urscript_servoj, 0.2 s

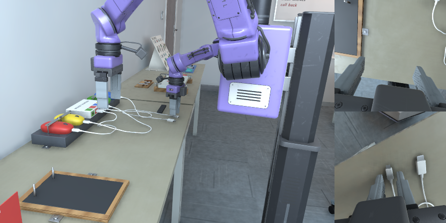R joints 78 65 84 132 -76 -97 -75, 360 -202 26, 0 0 -100, 12 99 0, 25. L joints 169 31 8 123 -22 -65 54, 414 274 192, 0 0 -100, 15 -99 0, 92. Torso joints 665. Base. Camera 22 977 413, 29 -91 -30, -95 -31 4
servoj([1.3615, 1.1398, 1.4586, 2.3117, -1.3249, -1.6963, -1.3039]) # right
rq_move(188) # right
servoj([2.9415, 0.5356, 0.1412, 2.1471, -0.3774, -1.1378, 0.9409]) # left
rq_move(5) # left
set_torso([0.665])
set_base([0.000, 0.000, 0.0000])

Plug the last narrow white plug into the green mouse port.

servoj([1.3360, 1.1329, 1.4421, 2.2975, -1.3759, -1.6619, -1.3165]) # right
set_base([0.000, 0.000, 0.0004])
